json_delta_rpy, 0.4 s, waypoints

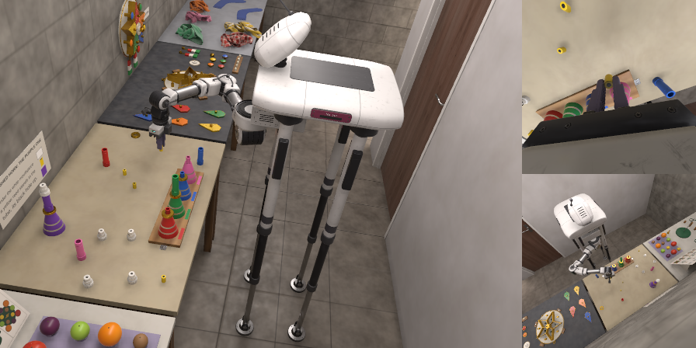R 617 -48 171, 0 -1 -100, -23 -97 1, 14. Base. Camera 179 1418 1301, 0 -77 -63, -99 -10 12

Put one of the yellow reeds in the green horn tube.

{"arm": {"position": {"x": -53.6, "y": 126.2, "z": 50.9}, "rotation": {"roll": 0.3, "pitch": 0.2, "yaw": 1.9}, "grip": 0.07}, "base": {"forward": 0.0, "left": 0.2, "turn_left": 0.0}}
